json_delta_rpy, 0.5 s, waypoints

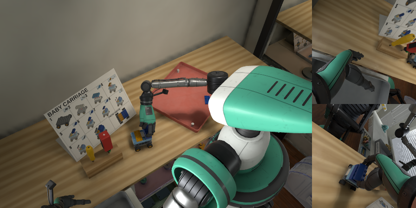R 458 31 117, 12 23 -97, -89 45 0, 57, tips 15 13 125, 23 85 125, 6 85 125, -10 42 56, -22 41 51. L 382 479 151, -20 -74 -64, -77 -29 57, 96, tips 15 12 123, 21 -106 124, 4 -106 125, -13 -107 122, -28 -104 102. Base. Camera -112 535 1225, 45 -45 -77, -71 -70 0

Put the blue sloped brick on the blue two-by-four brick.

{"right": {"position": {"x": 0.0, "y": 0.0, "z": -6.0}, "rotation": {"roll": -0.4, "pitch": -0.4, "yaw": 0.0}, "grip": 0.44, "thumb": {"thumb_x": 3.5, "thumb_y": 44.3, "thumb_z": -14.1}, "index": {"index_x": -1.7, "index_y": -23.6, "index_z": -3.8}, "middle": {"middle_x": 0.1, "middle_y": -23.8, "middle_z": -6.0}, "ring": {"ring_x": -0.1, "ring_y": 0.2, "ring_z": -0.3}, "little": {"little_x": 0.4, "little_y": 0.0, "little_z": 0.0}}, "left": {"position": {"x": -0.4, "y": -0.1, "z": -0.1}, "thumb": {"thumb_x": 0.0, "thumb_y": -0.1, "thumb_z": 0.0}, "index": {"index_x": 0.0, "index_y": 0.1, "index_z": 0.0}, "middle": {"middle_x": 0.0, "middle_y": 0.1, "middle_z": 0.0}}, "base": {"forward": 0.3, "left": 0.1, "turn_left": 0.0}}
